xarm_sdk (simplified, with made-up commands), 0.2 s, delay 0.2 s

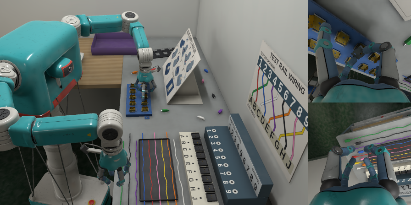R 523 -451 167, -1 0 -100, 68 73 0, 33, tips 0 -23 123, 22 0 123, 0 23 123, -23 0 123. L 448 221 51, 0 0 -100, 100 9 0, 24, tips 0 19 111, 80 0 120, 0 -18 111, -79 0 120. Base. Camera 762 -992 870, -17 80 -58, 97 22 2
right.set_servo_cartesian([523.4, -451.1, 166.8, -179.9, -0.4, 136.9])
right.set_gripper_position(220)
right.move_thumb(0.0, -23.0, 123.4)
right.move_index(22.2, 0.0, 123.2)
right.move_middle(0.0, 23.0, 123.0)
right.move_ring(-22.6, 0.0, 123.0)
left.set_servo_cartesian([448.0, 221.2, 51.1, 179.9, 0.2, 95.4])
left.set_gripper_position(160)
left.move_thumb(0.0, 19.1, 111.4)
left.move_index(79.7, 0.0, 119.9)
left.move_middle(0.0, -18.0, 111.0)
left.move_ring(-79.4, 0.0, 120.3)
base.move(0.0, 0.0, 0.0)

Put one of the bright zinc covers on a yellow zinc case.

right.set_servo_cartesian([523.3, -451.1, 166.8, -179.9, -0.5, 136.9])
right.set_gripper_position(221)
right.move_thumb(0.0, -22.6, 123.4)
right.move_index(22.0, 0.0, 123.0)
right.move_middle(0.0, 23.2, 123.0)
right.move_ring(-22.0, 0.0, 123.2)
left.set_servo_cartesian([468.4, 118.4, 49.9, 179.9, 0.4, 107.2])
left.set_gripper_position(62)
left.move_thumb(0.0, 15.6, 109.4)
left.move_index(80.2, 0.0, 119.1)
left.move_middle(0.0, -13.0, 108.5)
left.move_ring(-79.3, 0.0, 120.4)
